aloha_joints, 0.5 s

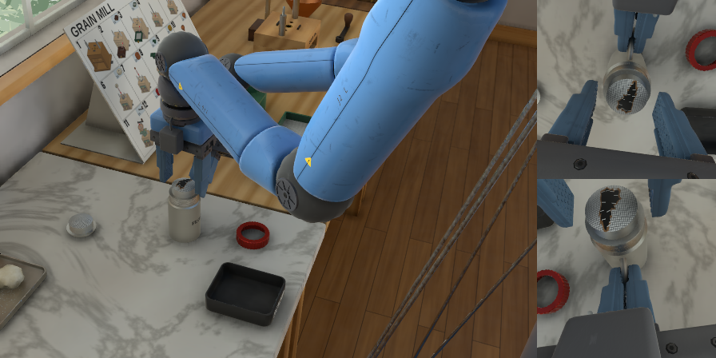R joints -10 30 42 46 -81 -107, 531 26 62, -20 68 -70, 96 28 0, 6. L joints -18 17 85 0 -102 119, 517 77 120, 0 0 -100, -98 -19 0, 57. Torso joints 746. Base. Camera -93 748 783, 44 -68 -59, -81 -59 7
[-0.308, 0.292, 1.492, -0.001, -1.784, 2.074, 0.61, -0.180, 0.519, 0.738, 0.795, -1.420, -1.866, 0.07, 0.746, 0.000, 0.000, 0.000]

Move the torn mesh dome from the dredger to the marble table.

[-0.308, 0.288, 1.460, -0.001, -1.748, 2.073, 0.37, -0.180, 0.519, 0.738, 0.795, -1.420, -1.866, 0.00, 0.746, 0.000, 0.000, 0.000]
